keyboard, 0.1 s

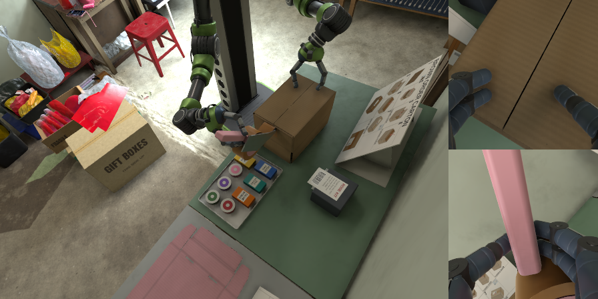R -61 699 487, 73 3 -68, -49 72 -49, 15, tips 0 -15 144, 12 16 146, -12 18 146. L 187 794 761, -13 81 -57, -94 8 34, 65, tips 0 42 145, 12 -41 146, -12 -41 146. Base. Camera 1007, -14 84 53, 99 16 0

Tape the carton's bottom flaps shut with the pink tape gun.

R> d2 r5 w3 k2 j2 x15
